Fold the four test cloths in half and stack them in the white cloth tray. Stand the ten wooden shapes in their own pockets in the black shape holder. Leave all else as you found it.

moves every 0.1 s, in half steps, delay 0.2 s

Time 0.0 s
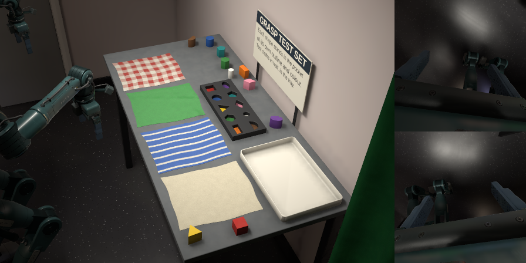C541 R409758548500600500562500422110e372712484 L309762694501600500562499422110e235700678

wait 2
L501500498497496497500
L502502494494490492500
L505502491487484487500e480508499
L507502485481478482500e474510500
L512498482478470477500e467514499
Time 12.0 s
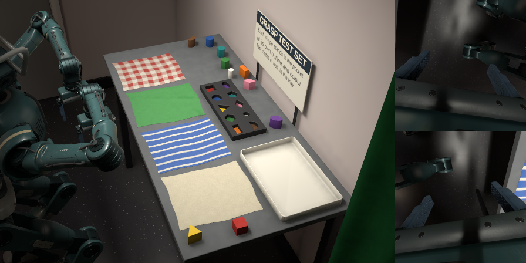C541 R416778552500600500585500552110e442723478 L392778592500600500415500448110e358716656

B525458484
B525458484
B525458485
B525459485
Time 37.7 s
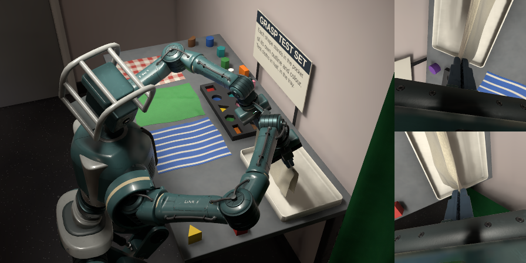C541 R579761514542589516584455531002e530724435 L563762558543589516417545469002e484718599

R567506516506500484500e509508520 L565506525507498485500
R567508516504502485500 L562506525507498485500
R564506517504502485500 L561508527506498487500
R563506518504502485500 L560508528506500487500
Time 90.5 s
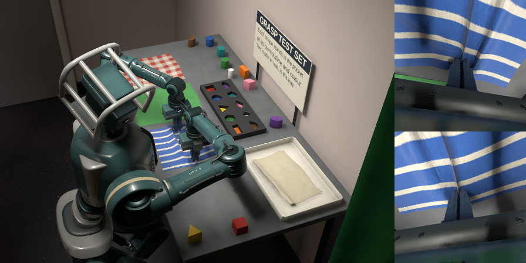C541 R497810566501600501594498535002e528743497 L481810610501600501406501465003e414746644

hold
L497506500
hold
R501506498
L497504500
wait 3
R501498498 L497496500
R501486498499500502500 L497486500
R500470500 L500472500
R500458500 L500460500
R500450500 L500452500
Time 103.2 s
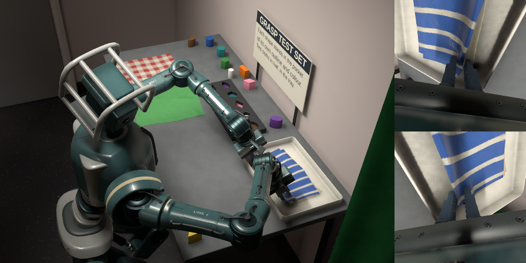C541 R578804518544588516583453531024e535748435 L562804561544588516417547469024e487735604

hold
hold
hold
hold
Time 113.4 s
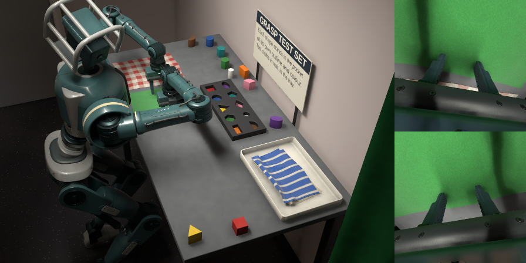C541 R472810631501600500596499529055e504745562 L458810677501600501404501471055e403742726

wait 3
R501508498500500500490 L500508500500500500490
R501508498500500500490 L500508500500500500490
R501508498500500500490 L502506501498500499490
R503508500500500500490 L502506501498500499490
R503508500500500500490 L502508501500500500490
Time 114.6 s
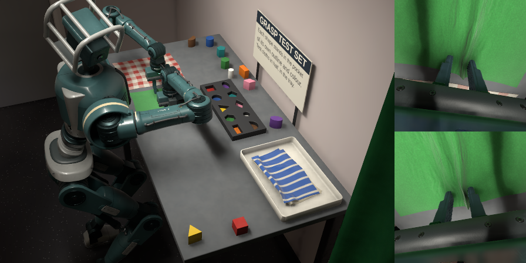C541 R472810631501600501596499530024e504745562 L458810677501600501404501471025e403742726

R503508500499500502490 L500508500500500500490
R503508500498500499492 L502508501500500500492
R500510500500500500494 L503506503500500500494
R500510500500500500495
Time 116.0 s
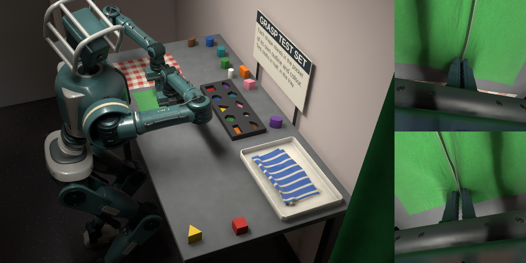C541 R472810631501600501596498529008e504745562 L458810676500600501404500471004e403742726

R501508498
hold
R501510498
L503506503
hold
hold
L505508504
hold
R501508498
hold
R501510498
L503506503
hold
hold
L505508504
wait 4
L503506503
hold
hold
R501508498 L505508504
hold
hold
R501510498
hold
L503506503
hold
L505508504
hold
hold
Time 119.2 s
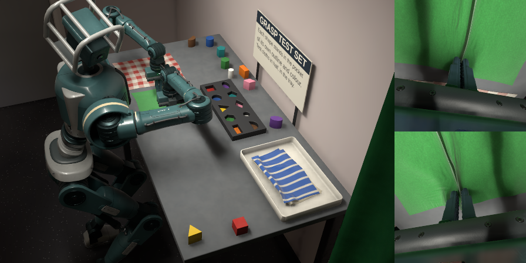C541 R472810631501600501596498529007e504745562 L458810676500600501404500471004e403742726

hold
R501508498 L503506503
R501506498 L503504503
hold
R501504498
L503502503
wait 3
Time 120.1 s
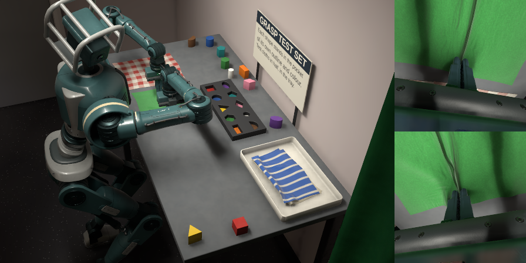C541 R472810631501600501596499529003e504745562 L458810676500600501404501471003e403742726

R502496501 L502494504
R502486501 L500484503
R500470500 L502470501
R498458499499500502500 L500460500
R500450500 L500452500
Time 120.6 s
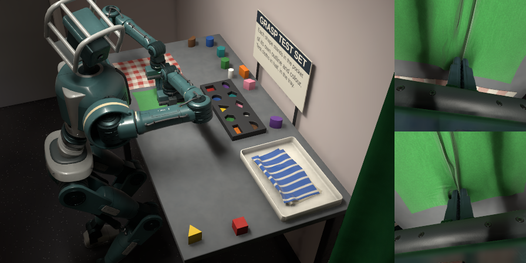C541 R472807631501600501596499529003e504744562 L458806677501600501404501471003e403741726

R500446500 L500448500
R500444500 L500444500
R500444500 L500444500
R500444500 L502446501
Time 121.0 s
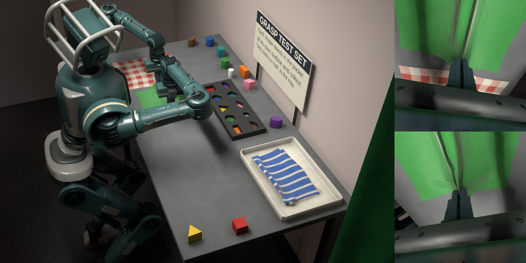C541 R472796631501600500596499529003e503739561 L458795677501600501404501471003e401738726

R500444500 L502446501e494474498
R500444500500498503500 L500446500499498502500
R501444498e493468496 L501446498
R505444497 L505446497500500500500
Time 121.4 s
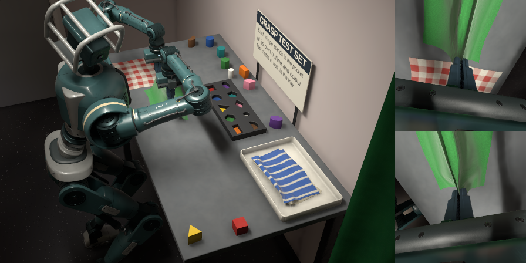C541 R472784631500600500596500529003e502733561 L458784677501600500404501470003e401733725

R509446495 L508446494501500498500
R517450488500498497500 L515450489501498498500
R524454483 L521456484501496498500
R531460481501496496500 L525460479500496497500
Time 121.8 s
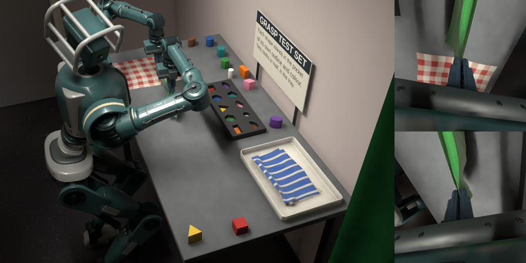C541 R474773629501600500595499530003e501727559 L460773675501600500405501470003e403729724

R536464478501496496500 L528466476501496496500
R536470478501496496500 L529470474501496496500
R533476478503496497500 L529474477501496496500
R527482483 L521482484e520478485
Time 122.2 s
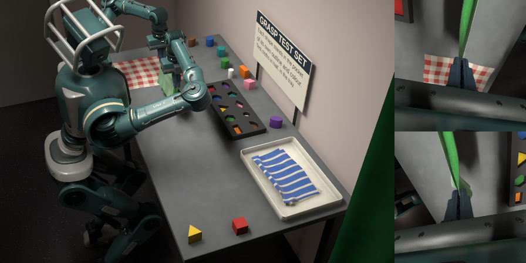C541 R480766626503600500595497532003e501725555 L465766671504600501406504467003e408725722

R517486488500498497500 L515488489501498498500
R509492495 L508494494
hold
hold
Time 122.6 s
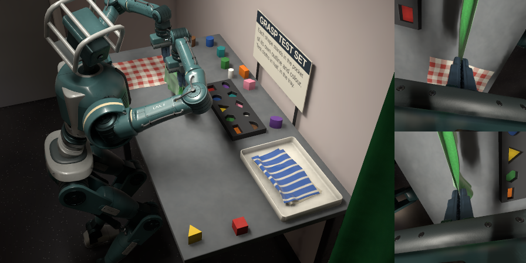C541 R485762623505600501594495534003e502724550 L469762668505600502406505465003e413720718

hold
hold
hold
hold
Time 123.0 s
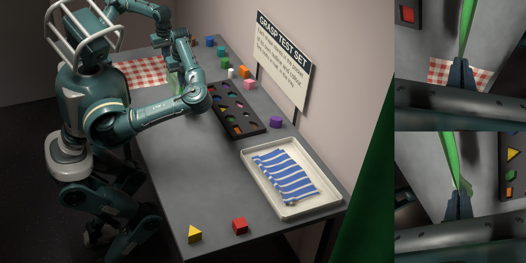C541 R485762623505600501594495534003e502724550 L469762668505600502406506465003e413720718

hold
hold
hold
hold
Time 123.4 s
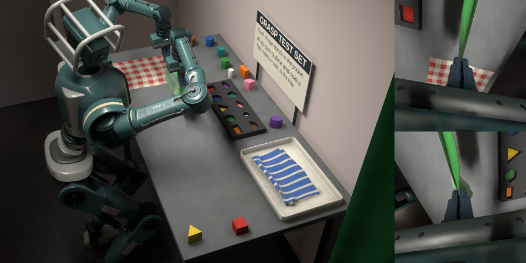C541 R485762623505600501594495534003e502724550 L469762668505600502406505465003e413721718

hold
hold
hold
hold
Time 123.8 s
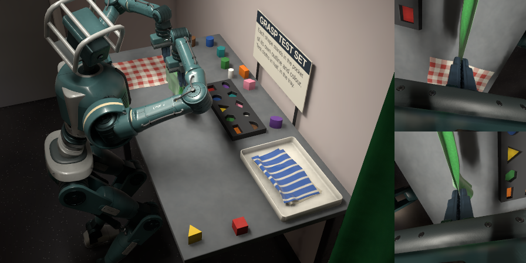C541 R485762623505600501594495534003e502724550 L469762668505600502406505465003e413721718

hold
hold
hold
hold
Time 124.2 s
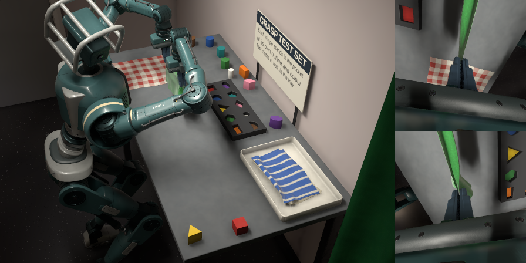C541 R485762623505600501594495534003e502724550 L469762668505600502406505465003e413721718

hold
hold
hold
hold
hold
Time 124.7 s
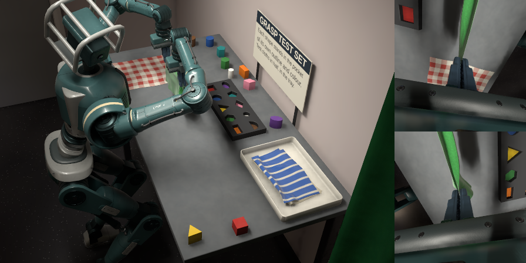C541 R485762623505600501594495534003e502724550 L469762668505600502406505465003e413721718

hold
B500499500
B500496500
B500492500
B500488500
B500484500
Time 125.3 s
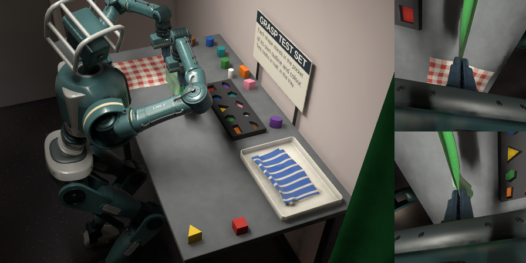C541 R485762622505600501594495534003e502724549 L469762667505600502406505465003e413721717

B500481500
B500477500
B500474500
B500471499
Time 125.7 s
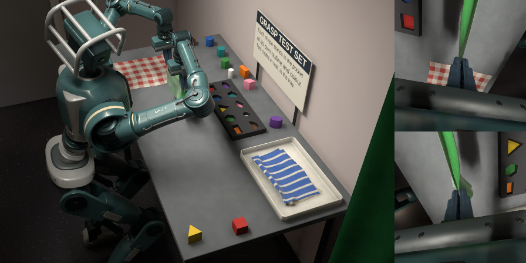C541 R488762616505600501594495534003e505724542 L472762660505600502406505465003e416721710

B500469499
B500466500
B500464500
B500463500
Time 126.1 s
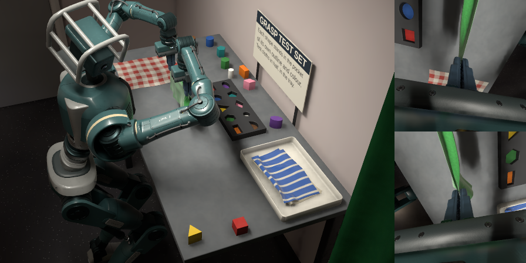C541 R492762604505600501594495534003e509724530 L476762649505600502406505466003e420721698

B500462499
B500460500
B500459500
B500459500
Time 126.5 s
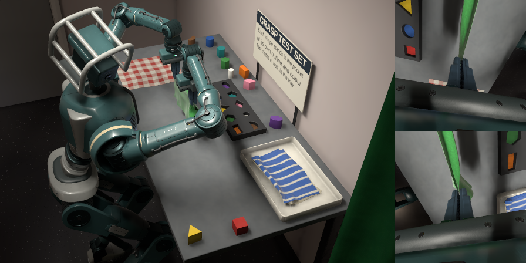C541 R497762589505600501594495534003e515724515 L481762634505600502406505466003e426721683

B499460499
B499460499
B500460500
B500462500
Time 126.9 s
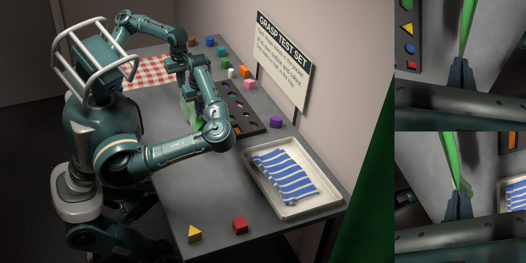C541 R503762573505600501594495534003e520724499 L487762618505600502406505466003e432721667

B500464500
B500466500
B500468500
B500471499
